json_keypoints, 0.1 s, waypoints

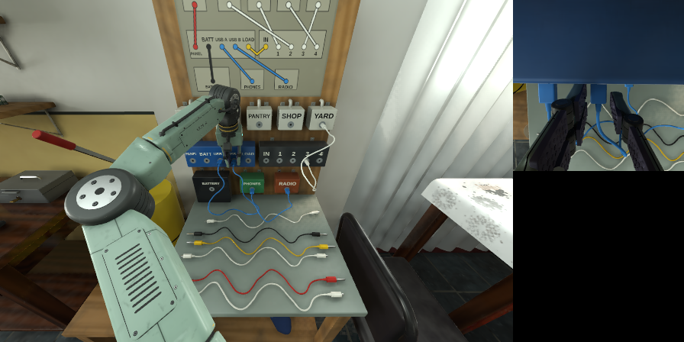R 834 91 250, 25 0 -97, 1 -100 0, 26. Base. Head 0 33. Camera 245 0 579, 84 0 -54, 0 -100 0
{"arm": {"points": [803.9, 90.9, 366.4, 833.8, 113.8, 250.1, 834.2, 67.8, 250.3]}, "base": [0.0, 0.0, 0.000], "head": [0.000, 0.570]}

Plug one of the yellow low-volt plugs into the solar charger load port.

{"arm": {"points": [778.9, 92.0, 397.4, 808.3, 115.2, 281.1, 808.3, 69.1, 281.0]}, "base": [-0.2, -0.1, -0.001], "head": [0.015, 0.570]}
